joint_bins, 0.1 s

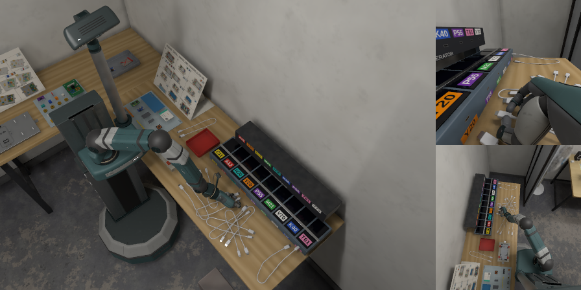R joints -36 65 95 -35 57, 577 417 19, 8 68 -73, 99 -11 0, 2, tips 18 34 106, 18 58 108, 6 45 64. Torso joints 711. Base. Camera 1183 -140 1703, -46 34 -82, 63 78 -3

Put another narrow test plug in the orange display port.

125 126 130 127 129 0 128 128 128 128 128 128 128 128 128 128 128 128 128
